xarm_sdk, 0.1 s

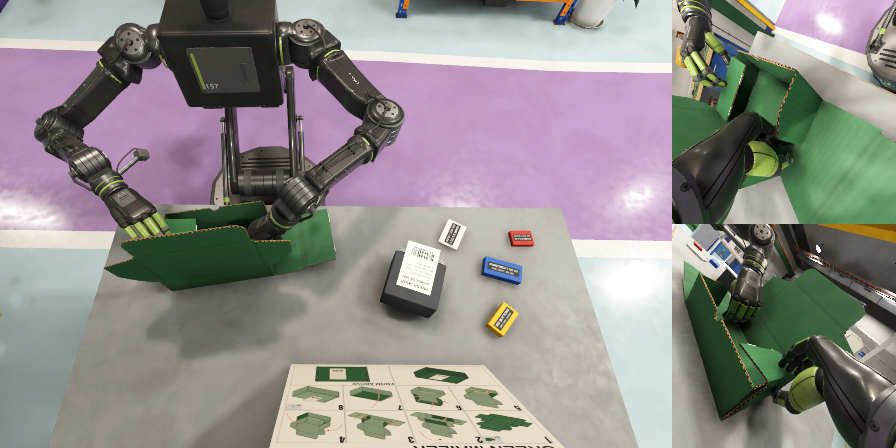R 540 -127 879, 49 29 -82, 50 67 54, 32, tips 15 26 124, 21 74 126, 4 73 124, -13 72 121, -27 74 109. L 557 113 819, 34 8 -94, 16 98 14, 0, tips 16 -42 124, 19 -55 124, 5 -51 125, -12 -50 122, -27 -52 109. Base. Camera 922 244 1657, -46 3 -89, 5 100 2
right.set_servo_cartesian([539.9, -127.2, 878.8, 146.7, 10.5, 136.5])
right.set_gripper_position(285)
right.move_thumb(15.2, 26.1, 123.5)
right.move_index(21.2, 73.5, 125.8)
right.move_middle(3.8, 73.1, 123.9)
right.move_ring(-12.6, 72.2, 120.9)
right.move_little(-27.5, 73.8, 109.1)
left.set_servo_cartesian([557.1, 113.4, 819.4, 171.7, 18.6, 168.3])
left.set_gripper_position(0)
left.move_thumb(16.0, -41.8, 124.3)
left.move_index(19.4, -55.1, 124.3)
left.move_middle(4.6, -51.5, 124.9)
left.move_ring(-12.5, -49.8, 121.6)
left.move_little(-27.5, -52.2, 109.3)
base.move(0.0, 0.0, 0.0)

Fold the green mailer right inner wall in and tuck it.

right.set_servo_cartesian([538.3, -129.9, 879.2, 144.6, 10.4, 128.6])
right.set_gripper_position(256)
right.move_thumb(17.1, 28.2, 123.3)
right.move_index(21.2, 73.0, 125.7)
right.move_middle(3.8, 71.1, 124.9)
right.move_ring(-12.6, 73.5, 121.3)
right.move_little(-27.5, 73.6, 109.0)
left.set_servo_cartesian([556.9, 114.7, 809.0, 171.2, 18.0, 168.1])
left.set_gripper_position(2)
left.move_thumb(18.6, -69.3, 111.1)
left.move_index(19.6, -42.7, 119.5)
left.move_middle(4.4, -44.9, 121.0)
left.move_ring(-12.5, -49.6, 121.6)
left.move_little(-27.6, -52.8, 109.3)
base.move(-0.1, 0.1, 0.0)
